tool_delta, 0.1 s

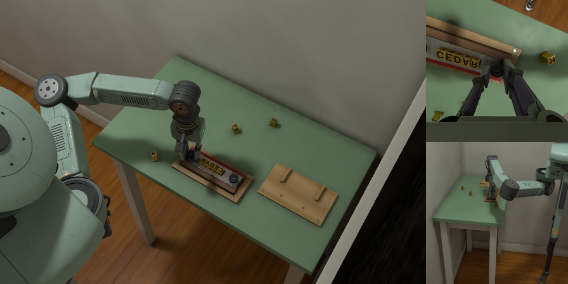R -85 1141 745, 0 100 0, -97 0 26, 25. Base. Camera 1195, -1 83 56, 100 2 0

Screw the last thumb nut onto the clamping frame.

R498502501500500553494
